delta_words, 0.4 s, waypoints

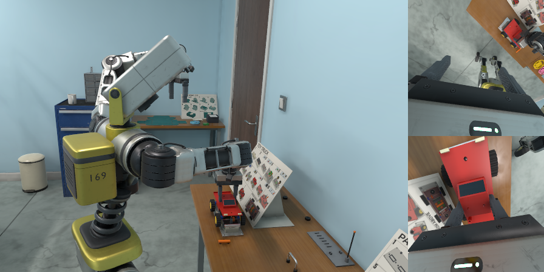R 126 610 1163, 0 100 -2, -99 0 -15, 55. L -114 203 1350, 0 100 0, 58 0 -81, 110. Base. Camera 721, 1 27 96, 100 -4 0

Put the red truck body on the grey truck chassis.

R right 1 down 5 tipaway 0 close 10 L right 0 B500500500
